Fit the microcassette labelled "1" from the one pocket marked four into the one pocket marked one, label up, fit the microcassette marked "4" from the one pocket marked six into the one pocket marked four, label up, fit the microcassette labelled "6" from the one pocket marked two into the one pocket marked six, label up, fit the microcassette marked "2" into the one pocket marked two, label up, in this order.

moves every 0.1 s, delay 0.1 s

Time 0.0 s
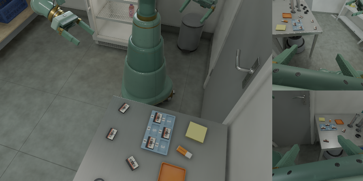C553 R449630423579545459469473409110e406580513 L564635466437551442431497572110e623591564

hold
R501500500
R505501497500501498500
R512502492500503496500e504506494
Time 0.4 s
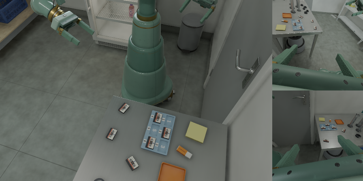C553 R449630423579545459469473409110e406580513 L564635466437551442431497572110e623591564

R520504486501504494500e505509490
R528505480501506491500e508512486
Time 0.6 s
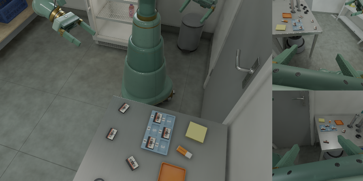C553 R451631422580543458466474410110e407581512 L564635466437551442431497572110e623591564

R536506475502508489500e511516482
R543506472503509488500e514518478
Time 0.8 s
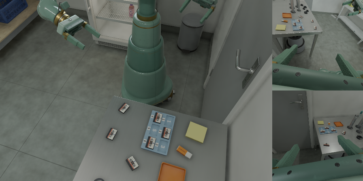C553 R457632418581538455461477411110e408584509 L564635466437551442431497572110e623591564

R549506469505510487500e517519474
R554506467507511486500e520519470
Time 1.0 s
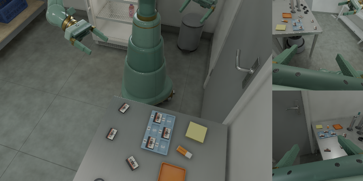C553 R465633412581532451454483413110e411587505 L564635466437551442431497572110e623591564

R558507465509511486500e522518466
R561508466510511487500e524516462
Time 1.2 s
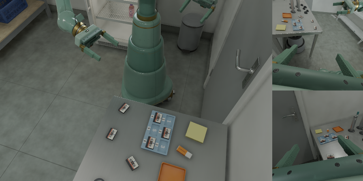C553 R476635405580527446446492416110e415591499 L564635466437551442431497572110e623591564

R562508468512511489500e525512459
R562510471514511492500e525508458
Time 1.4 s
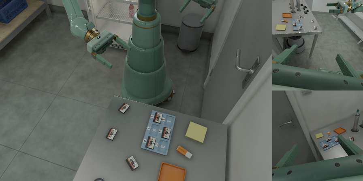C553 R489637398578523442440504420110e421595491 L564635466437551442431497572110e623591564

R559511473515511495500e526504456
R553513476515511498500e526499455
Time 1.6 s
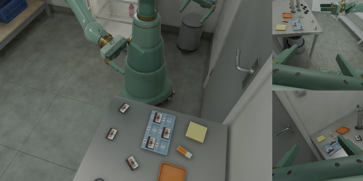C553 R502639391575523438435515426110e426597482 L564635466437551442431497572110e623591564

R546514479514511502500e525494454
R537515480512511505500e524490455
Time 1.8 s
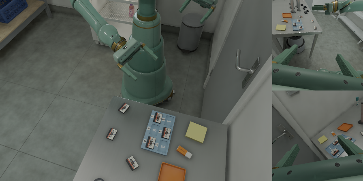C553 R514641386571528436430525433110e432598473 L564635466437551442431497572110e623591564

R527514481511510508500e522486457
R516512480509511510500e520483459
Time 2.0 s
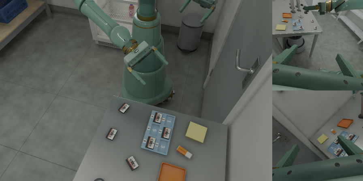C553 R522645382565536433424528441110e438596464 L564635466437551442431497572110e623591564

R506510480507511512500e518481462
R498506479504511513500e517480467
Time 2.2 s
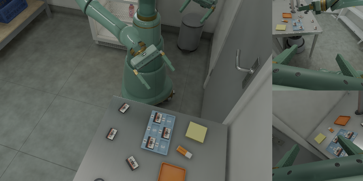C553 R526647378557545431418527449110e442593456 L564635466437551442431497572110e623591564

R492502479502511513500e515480471
R487499479500511512500e513481475
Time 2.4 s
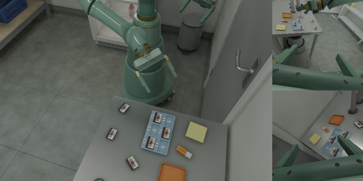C553 R526649374547552428412520457110e446589449 L564635466437551442431497572110e623591564

R484497480499510511500e510483479
R485495482499508510500e508485483
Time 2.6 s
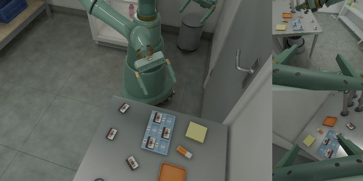C553 R523649369537555425408512464110e448585444 L564635466437551442431497572110e623591564

R487495486499506508500e507488488
R490495490499505505500e505491492
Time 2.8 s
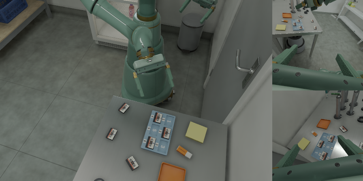C553 R520649365528557423405505470110e450582440 L564635466437551442431497572110e623591564

R495497495499503503500e503495495
R498499499e501499498
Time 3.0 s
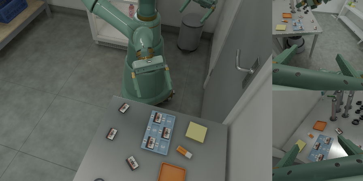C553 R517647363523557421404501473110e451580439 L564635466437551442431497572110e623591564

hold
hold
